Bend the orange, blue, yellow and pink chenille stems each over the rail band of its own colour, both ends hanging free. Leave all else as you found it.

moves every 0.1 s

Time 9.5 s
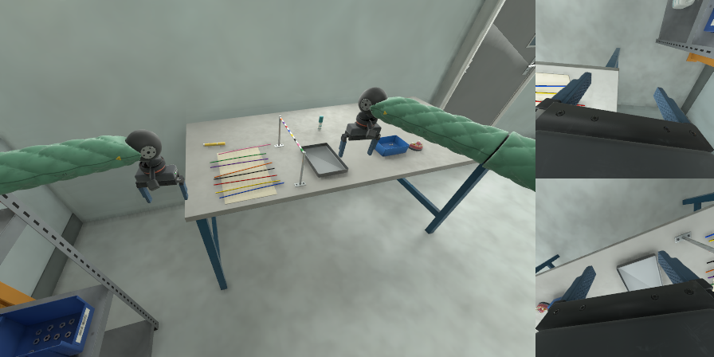C542 R587629426500600500401500489110e661577322 L415639376500600500401500489110e322563291 E493542

R499498499500500500486 L500499499
R493490500500503500500
R483476503500507500466 L499499499
R471466506500510500500
R461463508500513500474
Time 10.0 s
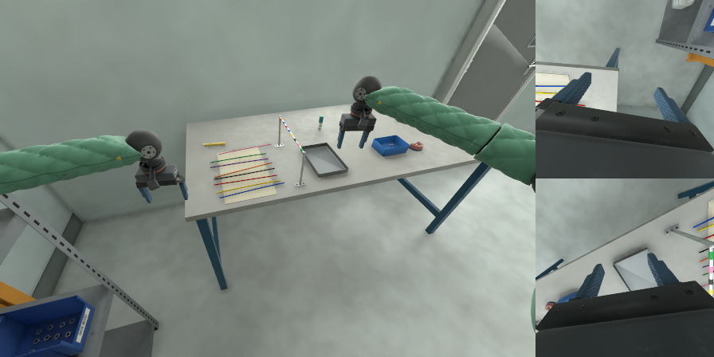C542 R578619428500600500400500500066e657575327 L415639376500600500401500489110e322563291 E493542

R454469508500515500500 L499499498
R451476510500515500478
R448484511500515500500
R446490511501515500488
R447498511501515500500
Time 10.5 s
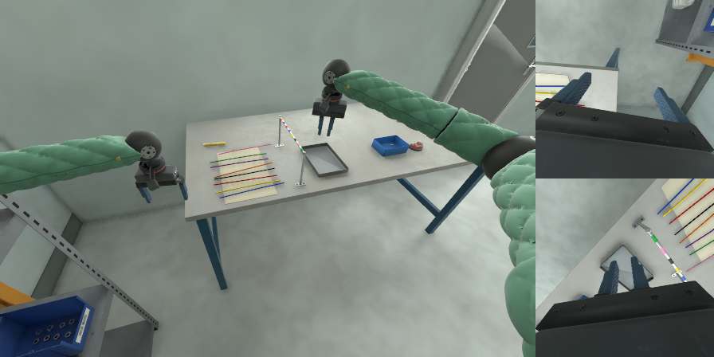C542 R551610434500600500404500528023e641574342 L415639376500600500401500489110e322563291 E493542

R446505511500515500500 L501498499
R447510511500514500500
R449513510500513500500
R450517510501513500500
R451520510501514500500
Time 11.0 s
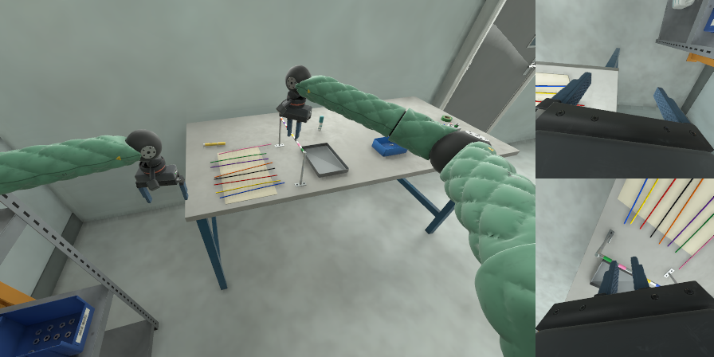C542 R523618441500600500415500552023e619578355 L415639375500600500401500489110e323563291 E493542

R452522510501513500500
R453524510501513500500
R453527510500513500500 L501498499
R456528510500513501500
R457529509501513501500
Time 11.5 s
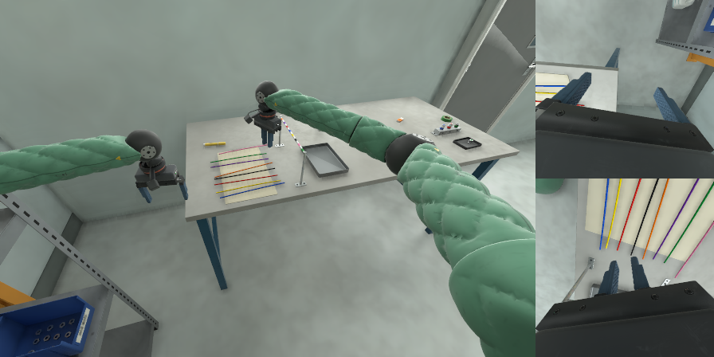C542 R498633447500600499430501572023e596585363 L415639375500600500401500489110e323563291 E493542

R458531509501514500500
R458533509501515500500
R460534508501515500500
R462535508501516500500
R466535507501516501500
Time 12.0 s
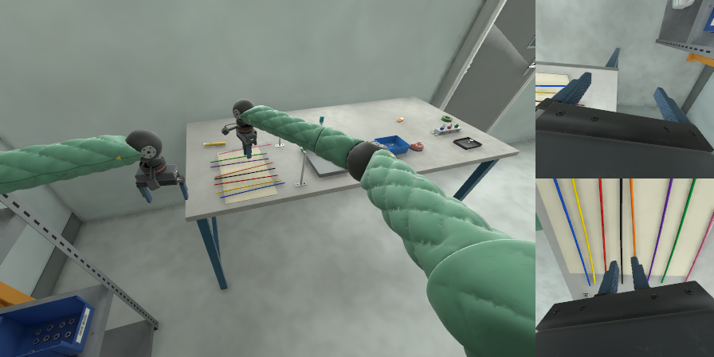C542 R475652452501600499454501589023e571592366 L415639375500600500401500489110e323563291 E493542

R473531506501512501500
R481524504501506500500
R489514502
R496505500
hold
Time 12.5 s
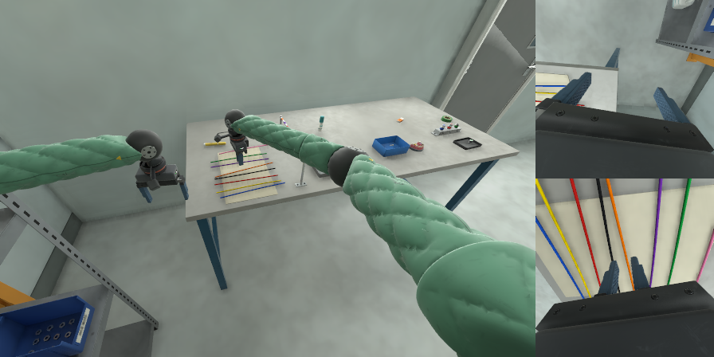C542 R468661454501600500461501592023e559596365 L416639375500600500401500489110e324563291 E493542

R502499499
hold
hold
L501499499
R501498499
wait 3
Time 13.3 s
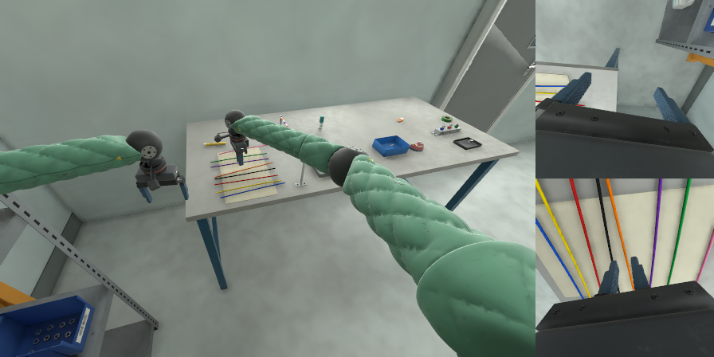C542 R468662454500600500461500592023e559596365 L416639375500600500401500489110e324563291 E493542

R502497497
R503496497
hold
hold
R501501499
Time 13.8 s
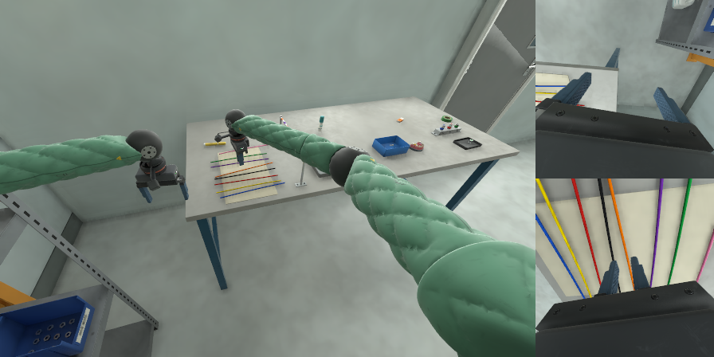C542 R468661454500600500461500592023e560596365 L416639375500600500401500489110e323563291 E493542

R501512500
R502524500
R502527499
R501522499e479513494
R501512499
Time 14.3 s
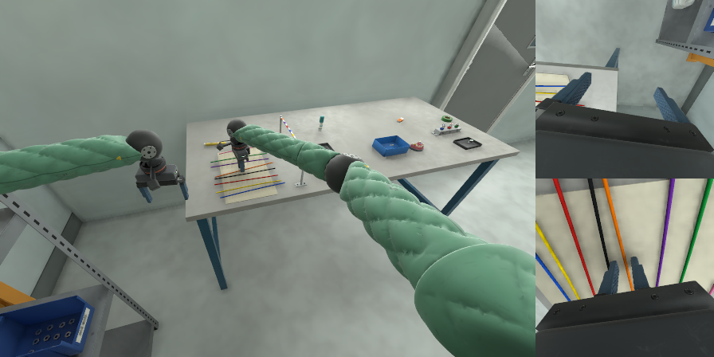C542 R468673454500600500461501592023e557600363 L416639375500600500401500489110e324563291 E493542

R501504498
hold
R501498499500500500477
R501498499
hold
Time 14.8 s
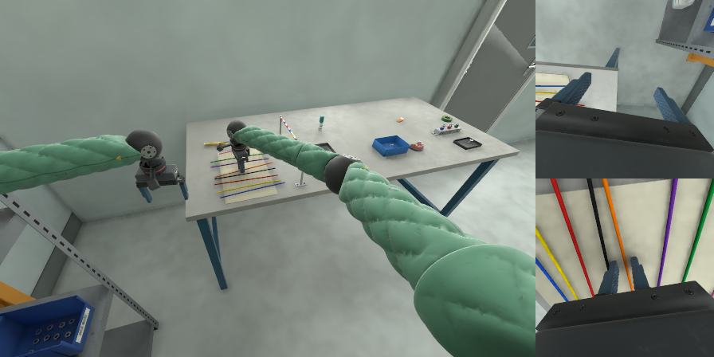C542 R468673454501600500461501592023e556601363 L416639375500600500401500489110e323563291 E493542

hold
hold
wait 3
R505484503
R510469509500502501500
R515461521500503501500
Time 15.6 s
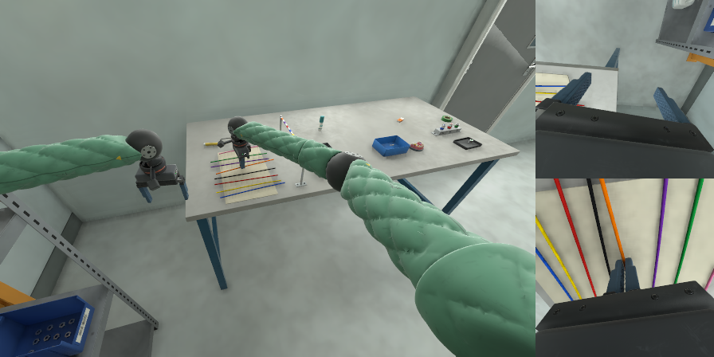C542 R470668456500600500462500593004e558598364 L416639375500600500401500489110e324563291 E493542

R517463530501504500500
R517467537506504501500
R517470541511504503500
R519472542515504504500
R520471542517504505500
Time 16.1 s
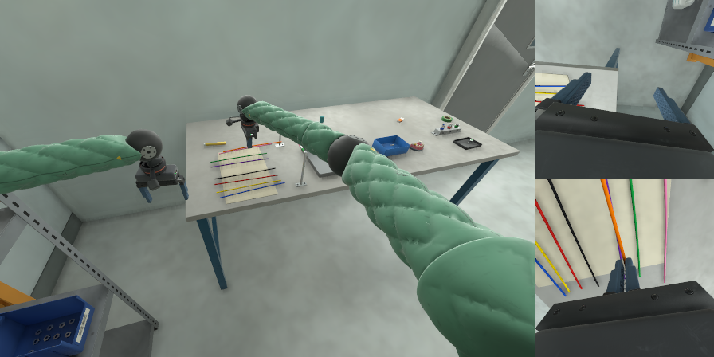C542 R479651476497599513469487594004e558587367 L416639375500600500401500489110e324563291 E493542

R521471541515503505500
R521471538511503504500
R519471529507503503500
R518473520
R512482509
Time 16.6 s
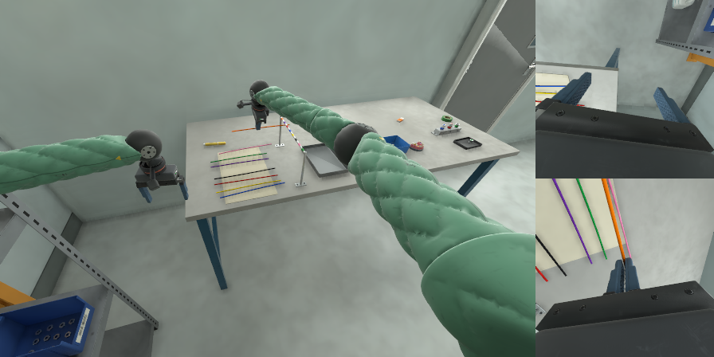C542 R489637495492595530475469592004e560579369 L415639375500600500401500489110e323563290 E493542

hold
hold
hold
R512485501
R522470504
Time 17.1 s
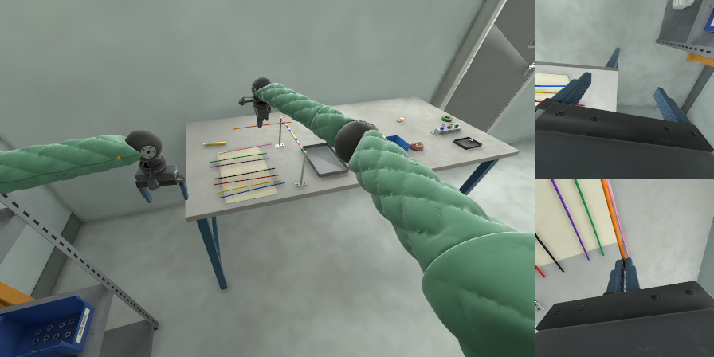C542 R491634496492595530475469592004e562578369 L416639375500600500401500489110e323563290 E493542

R527458505
R524456503
R522452503e488480504
R517451503
R513450502
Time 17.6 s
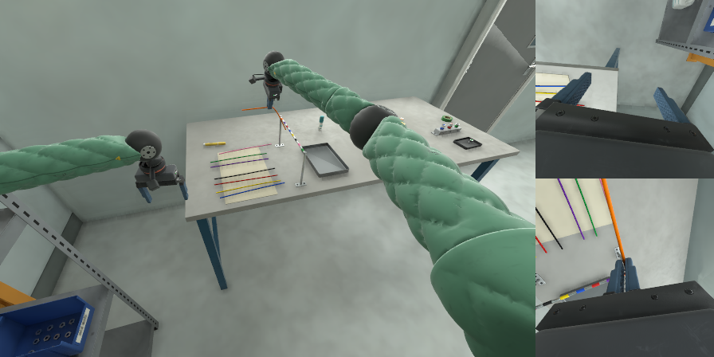C542 R502613499492595530475469592004e569568370 L415639375500600500401500489110e323563290 E493542

R511449502
R513448501
R515457501
R519486503
R521520504
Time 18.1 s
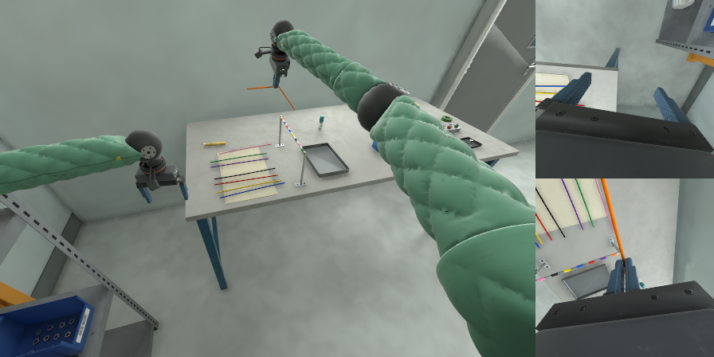C542 R510590501492595530475469592004e571556371 L415639375500600500401500489110e323563291 E493542

R517543503
R512549501
R506547499
R503543498
R502536497
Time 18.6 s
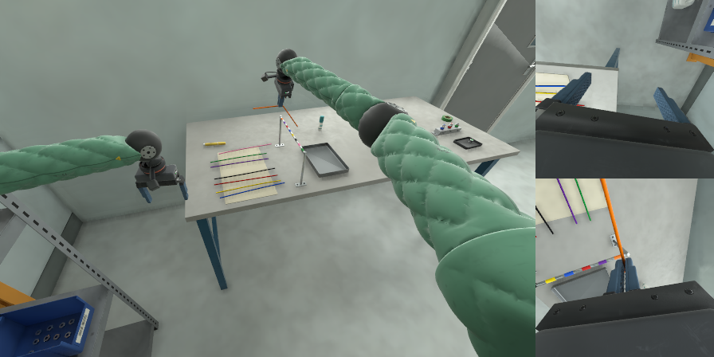C542 R515614502492595530475469592004e574568370 L415639375500600500401500489110e323563290 E493542

R501527497
R501513498
R501504498
hold
R502498498
hold
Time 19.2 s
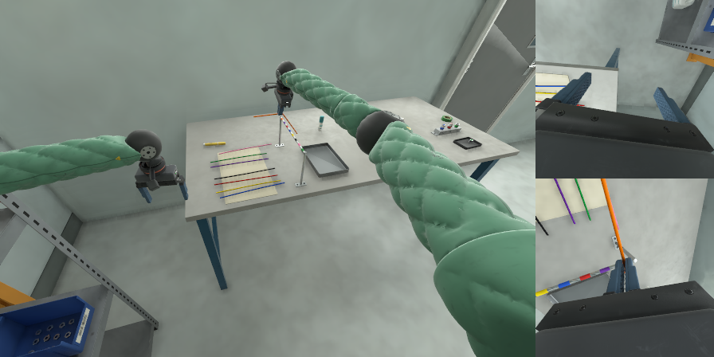C542 R515622502492595530475469592004e574572369 L415639375500600500401500489110e323563290 E493542

hold
hold
R504508499
R507516501
R506514500
R503505499500500500510
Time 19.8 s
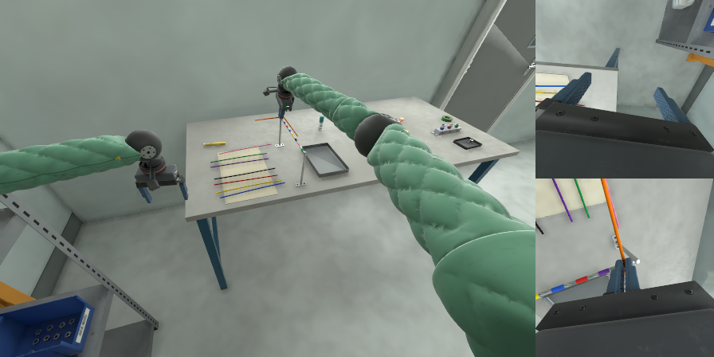C542 R517628503492595530475469592004e573574369 L415639375500600500401500489110e323563290 E493542

R502500498500500500509
hold
hold
hold
hold
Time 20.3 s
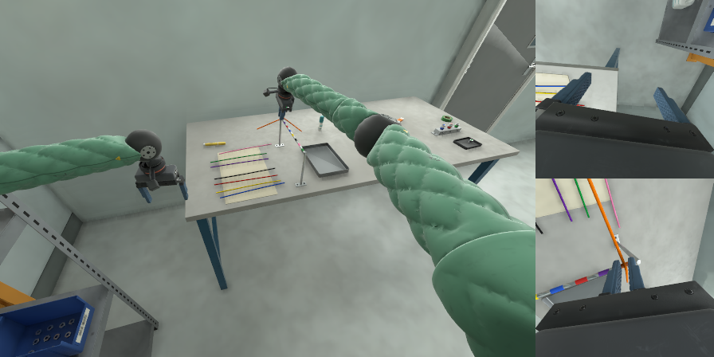C542 R517628503492595530475469592013e573574369 L415639375500600500401500489110e323563290 E493542

hold
hold
R503494498500507502500
R505490499499514505500
R506490500499518506500
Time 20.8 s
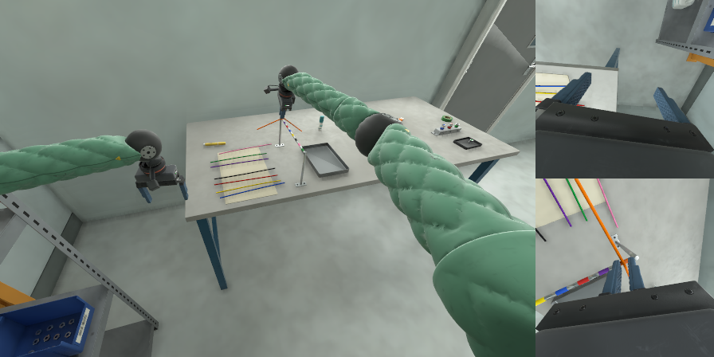C542 R518626504492595530489470595013e573574369 L415639375500600500401500489110e323563290 E493542

R505494500498520507509
R504497500497533510500
R502498498496546514519e471503502
R500498497496552516500
R501499497496552517527
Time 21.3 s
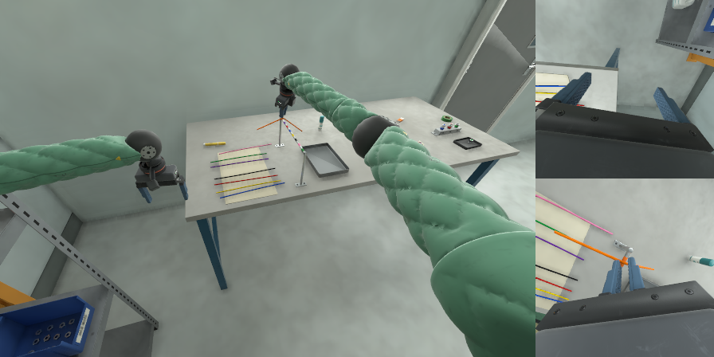C542 R519626504492595529562482576015e572575369 L415639375500600500401500489110e323563290 E493542

R502498498496553517500
R502499498496550516500
R501506498497534510500
R501515498499516505495
R501520497
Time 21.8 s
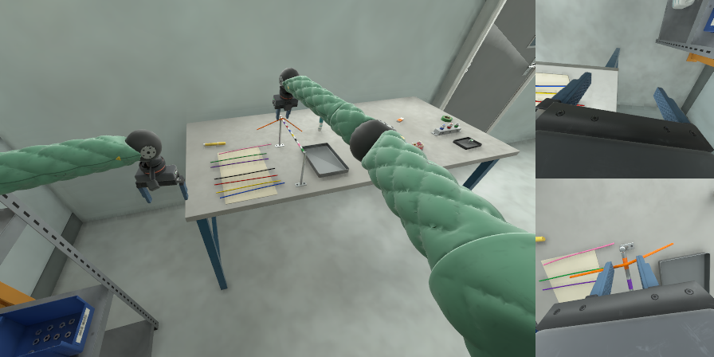C542 R519630504492595530597500526035e571578369 L415639375500600500401500489110e323563290 E493542

R502522497500501500485
R501520497
R501516497500500500497
R501508497
R501503497
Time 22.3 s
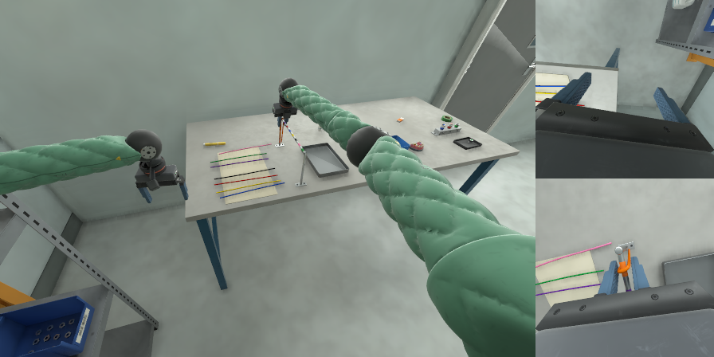C542 R519639504492595529597500526023e569582368 L415639375500600500401500489110e323563290 E493542

hold
hold
R502498498500500500525
hold
hold
hold
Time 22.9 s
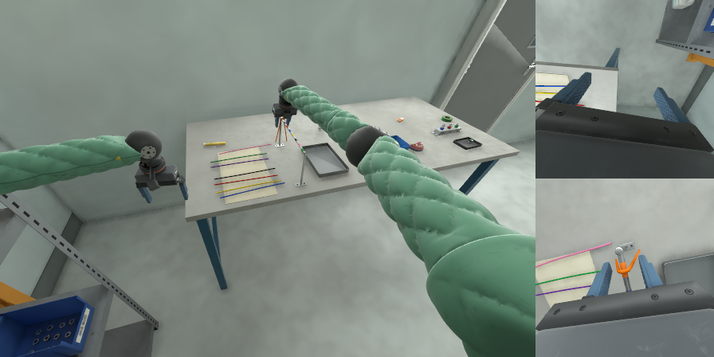C542 R519640504493595529597500526048e569582368 L415639375500600500401500489110e323563290 E493542

hold
hold
hold
R501498497
hold
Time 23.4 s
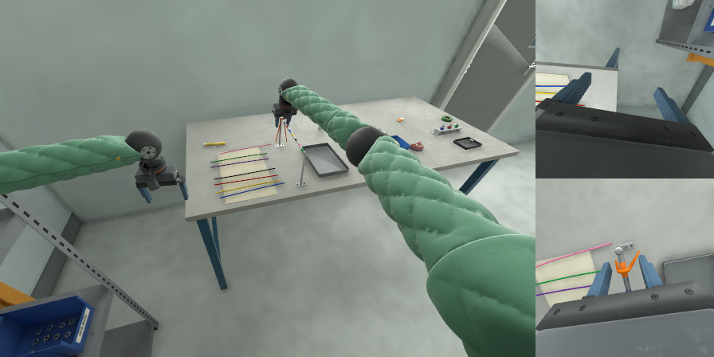C542 R519640504493595529597500526048e569582368 L415639375500600500401500489110e323563290 E493542

hold
R501485497501493499500
R501471497501487497500
R501463496502485495500
R499463494502483495500
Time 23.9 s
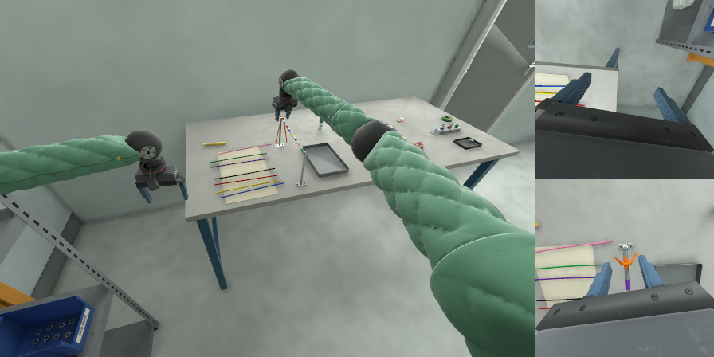C542 R518628503492595530590493543048e572578368 L415639375500600500401500489110e323563290 E493542

R497469488501483495500
R493475481500483495500
R490483476498483495500e494500501
R490489473495483494500
R488497471492485494500
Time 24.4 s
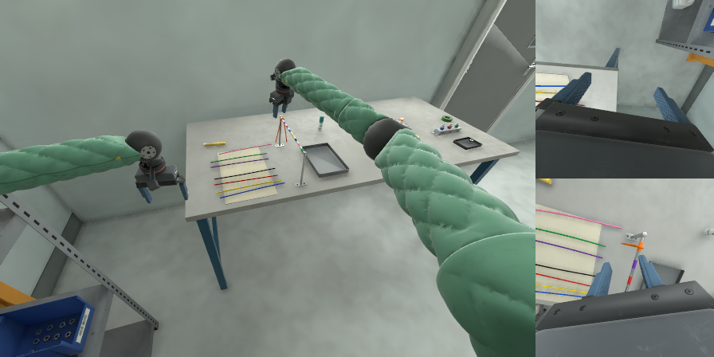C542 R514619493494597524571487569048e579576368 L415639375500600500401500489110e323563290 E493542

R488500469490486494493
R487504468489486495500
R487507467488486496488
R486512464489486496500
R485516461490485496493
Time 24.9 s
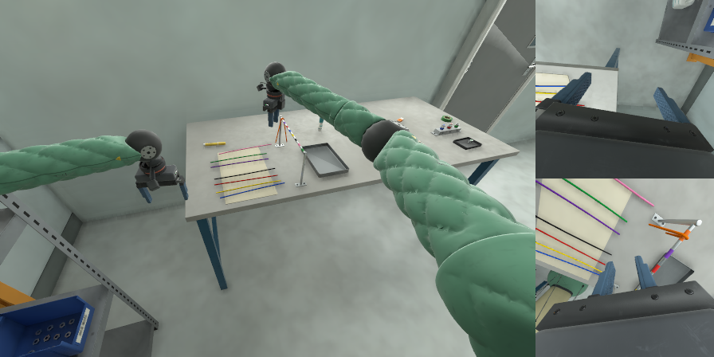C542 R506624475499600504549497587029e579578368 L415639375500600500401500489110e323563290 E493542

R484519459494484498500
R483522457497484500495
R484524457499485500500
R482527456499484500497
R482528457500484500500e502525493
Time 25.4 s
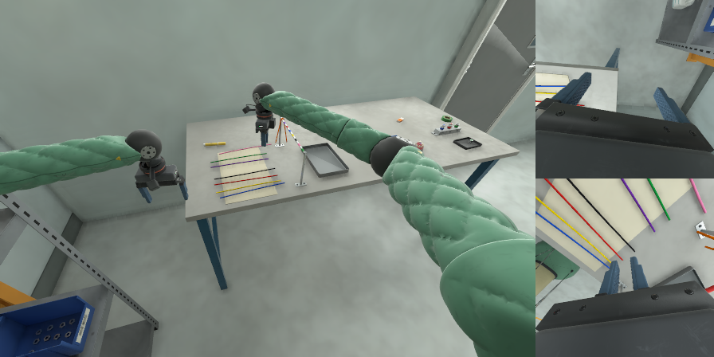C542 R497636455501600500524500597021e586588364 L415639375500600500401500489110e323563290 E493542

R483528459500484501500e500526493
R483529459499484501500
R484530459499483500500
R485529461500482500500
R485529462500482500500
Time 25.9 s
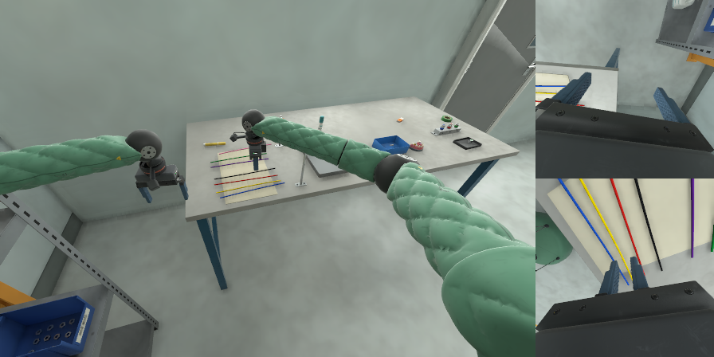C542 R487653432501600501489499599021e591599360 L415639375500600500401500489110e323563291 E493542

R487527467499482500500
R488525470499482501500
R490520476500488501500
R493514482500494500500
R497508489
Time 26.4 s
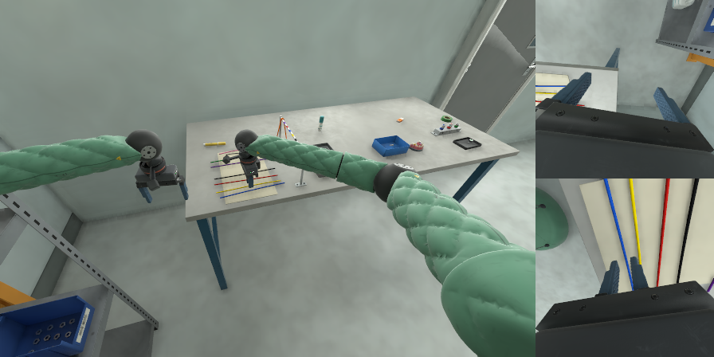C542 R481665420501600500467500594021e592605358 L415639375500600500401500489110e323563291 E493542

R500502496
R501499499
hold
hold
R501509499
R500518499
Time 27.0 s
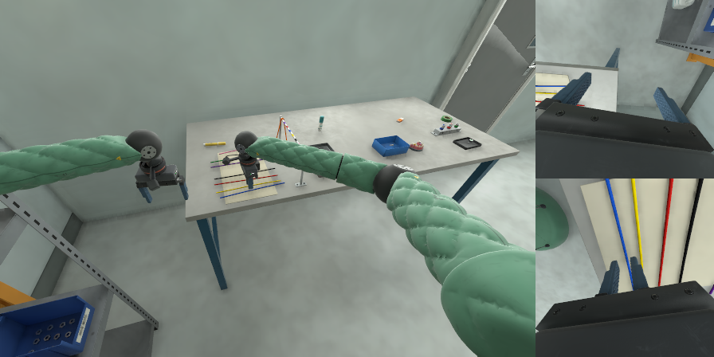C542 R481667419500600500467500594021e592606357 L415639375500600500401500489110e323563291 E493542

R501520499
R501515500
R501509500
R501503499
hold
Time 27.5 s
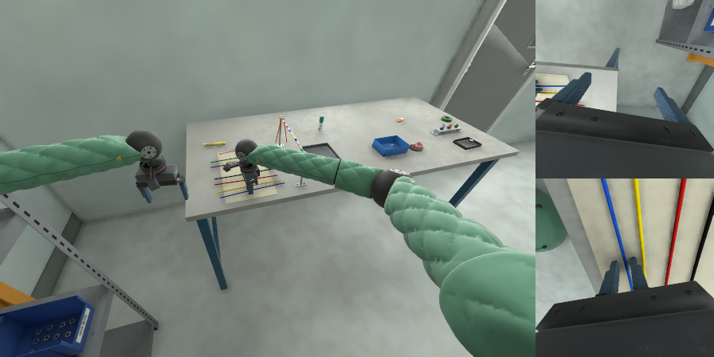C542 R481674419500600500467500594020e590609356 L415639375500600500401500489110e323563291 E493542

R502500499500500500479
hold
hold
hold
R501500499
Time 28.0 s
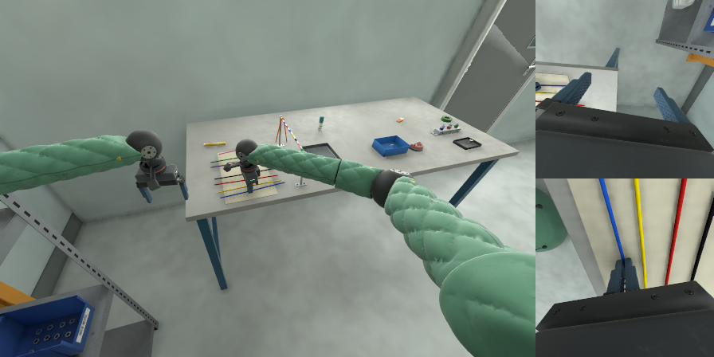C542 R481674420500600500467500594004e591609356 L415639376500600500401500489110e323563291 E493542

hold
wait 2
R504487503
R507474508
R510466519500501500500
R512466529500502500500
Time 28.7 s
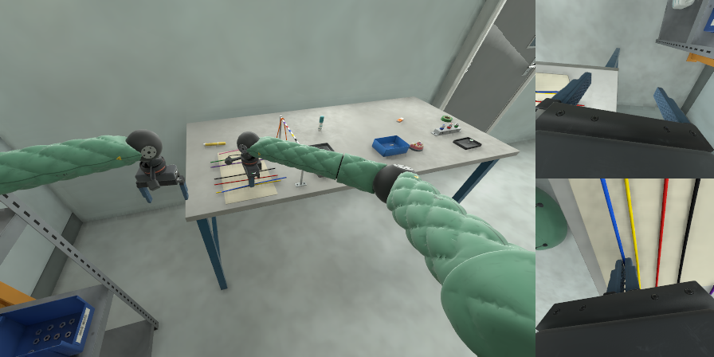C542 R483666424500600500468500595004e592604358 L415639375500600500401500489110e323563291 E493542

R512469535500502500500
R512472539500502500500
R511476540500502500500e478487509
R512477541501502500500
R512477541
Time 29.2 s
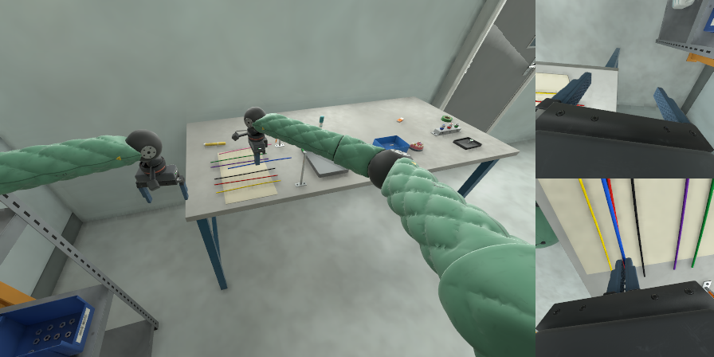C542 R489652445500600499471501596004e586595362 L415639375500600500401500489110e323563291 E493542

R513476541501502500500
R514475539
R515474536501502500500
R516473528501501500500
R514477517
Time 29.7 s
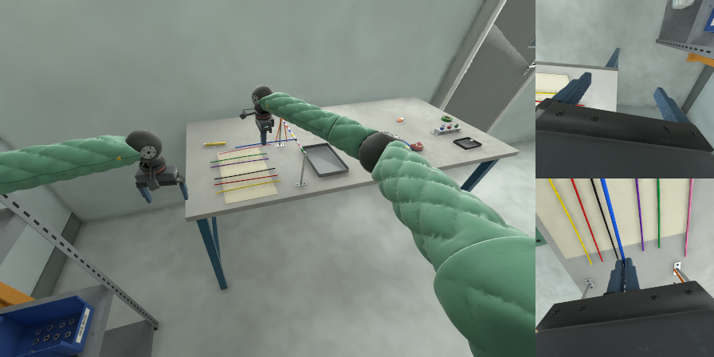C542 R496640465500600499474501597004e578584367 L415639375500600500401500489110e323563290 E493542

R510484509
hold
R501498499
hold
hold
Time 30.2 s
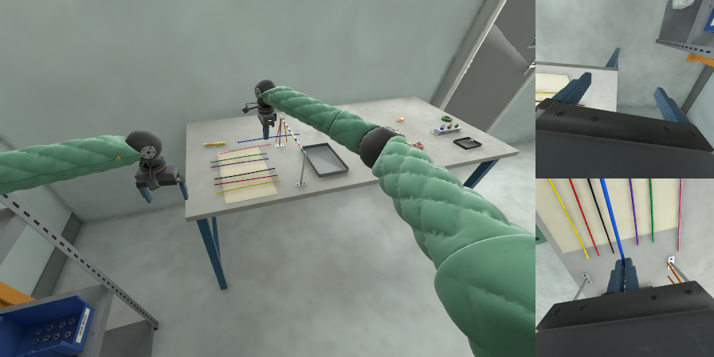C542 R498636468500600500474500597004e578582367 L415639375500600500401500489110e323563290 E493542

hold
R512485501
R522471504
R527460506
R525456505
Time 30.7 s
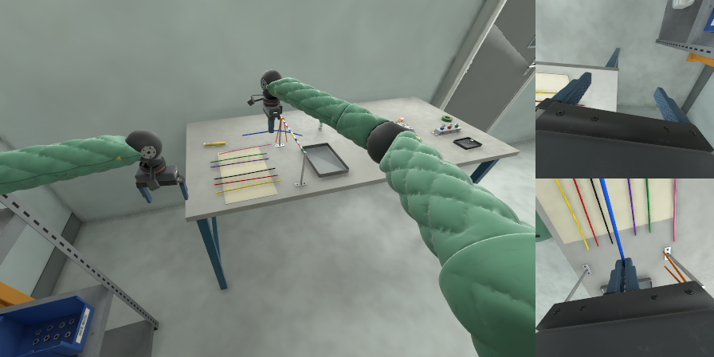C542 R505626469500600500474500597004e583577367 L415639375500600500401500489110e323563290 E493542

R521453504
R517451503
R513450502e488480505
R511449502
R514452502
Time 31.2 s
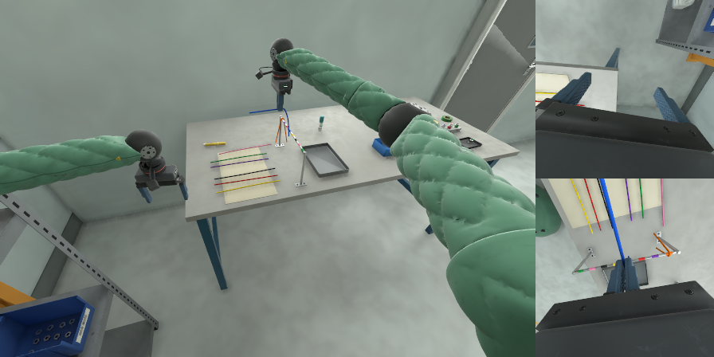C542 R514600472500600500474500597004e587565368 L415639375500600500401500489110e323563290 E493542

R518461503
R520493503
R520527503
R515548503
R509550502
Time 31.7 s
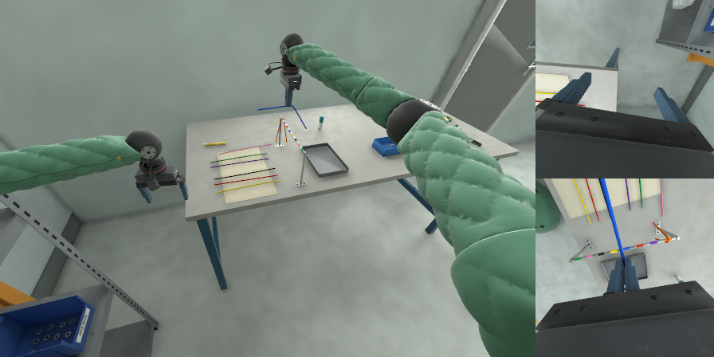C542 R522602474500600500474500597004e590565368 L415639375500600500401500489110e323563291 E493542

R505549500
R503543498
R502536498
R502526498
R501515498
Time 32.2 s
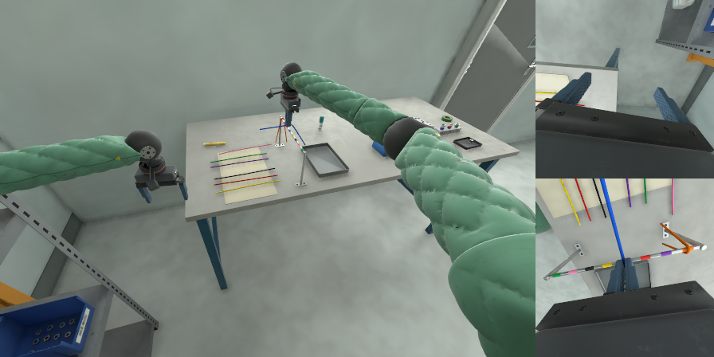C542 R524624474501600500474500597004e592575366 L415639375500600500401500489110e323563290 E493542

R501505498
R501499499
hold
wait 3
R501503499
R501507499
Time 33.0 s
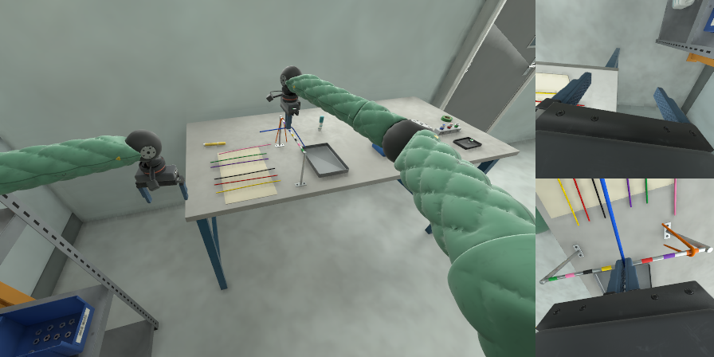C542 R523626474500600500474500597004e591576366 L415639375500600500401500489110e323563290 E493542

R501506499
R501503499500500500510
R501501498500500500509
hold
hold
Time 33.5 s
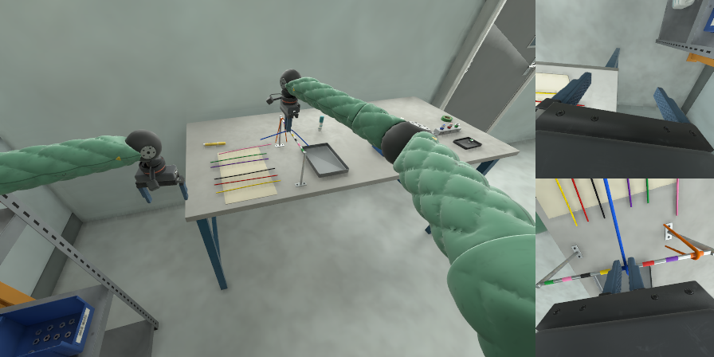C542 R523629474501600500474500597013e591577366 L415639375500600500401500489110e323563290 E493542

hold
hold
R504494500500508500500
R507491500500515500500
R509492500500518501500
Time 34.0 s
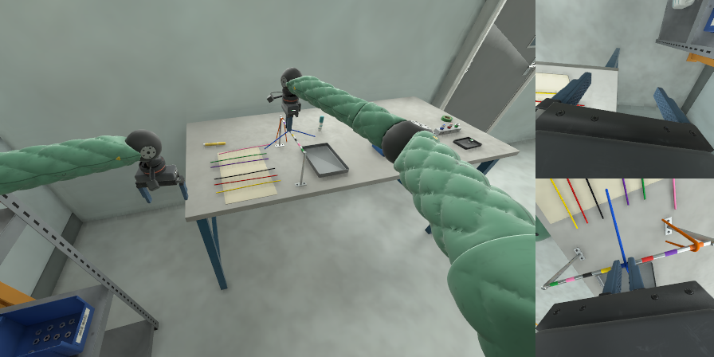C542 R525628475501600500485500599013e592577366 L415639375500600500401500489110e323563290 E493542

R508495500500521501509
R506497500500534500500e484505503
R503498500500548500512e482508503
R501499499500555500500
R500498498500555500508
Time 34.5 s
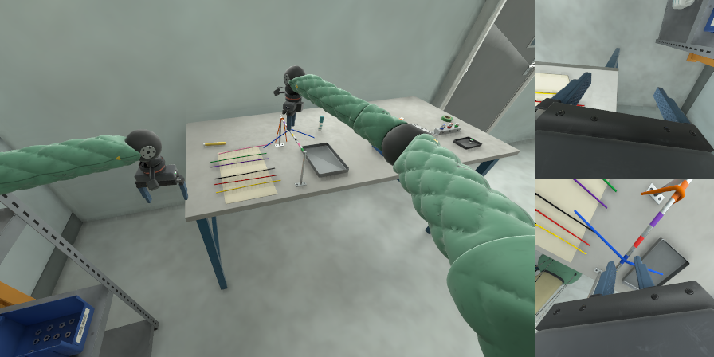C542 R527626475500600499553501585032e592579365 L415639375500600500401500489110e323563290 E493542

R501498498500556500500
R501500499500553500500
R501506499500536499500
R501514498500516499495
R501520498501505500500
